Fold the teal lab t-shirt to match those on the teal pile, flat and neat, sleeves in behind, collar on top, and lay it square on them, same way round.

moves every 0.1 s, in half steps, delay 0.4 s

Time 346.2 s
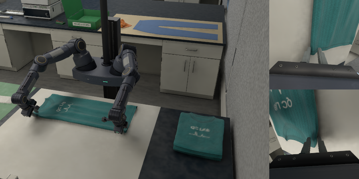C532 R336778610513586549476551417022e344705655 L484778567514586548523450583022e497705612

R498482492488500502500 L498482492487500505500
R498482492488500502500 L497482495487500505500
R499480494487500505500e479480517 L497480495489500504500
R499478496487500505500 L497478496486500503500
R502472500484500503500 L498472500484498503500
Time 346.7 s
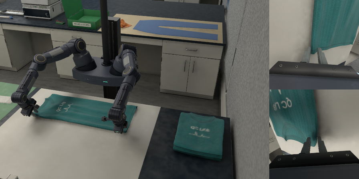C532 R336777609512588545476547415022e341702657 L484776566513589544524454585022e500701612

R504468501482498504503 L499468504483496506503e541458512
R507464503482494504500 L495462507483496506500e544460517
R511460502480492504504 L492460510481494506504
R511462504480492504500 L488462513482490504500
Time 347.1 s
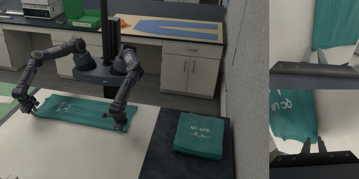C532 R336773607509593536475538411022e336695662 L483772564511593535525463589022e506692614

R515466503482490504500 L489466517484488503500
R519474502486486503500 L484474520486486503500
R525482501490484500505 L482484524488484502505
R533488501490480500500 L477488535488480502500
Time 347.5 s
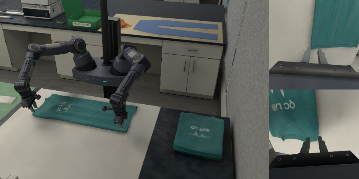C532 R337765607505597523478524405026e331685670 L482764566506597523522476595026e516682618

R539488502490478500503 L474488544490478502500
R547488503490474500500 L471486557490474502500
R555488501490470500503 L467488566490470500506
R563490499490466500500e505494497 L462490573492466500500
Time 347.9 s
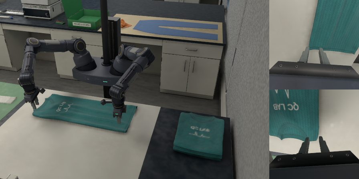C532 R342760607501599514488514402031e329680674 L478760570503599513512486598031e521673623

R567490499491464498500e507500493 L457490578494464499500
R571492498493464497500e511502485 L455492581494464499500
R571494498494462499505 L453492581494462499505
R569496500496462499500 L456494574496462499500
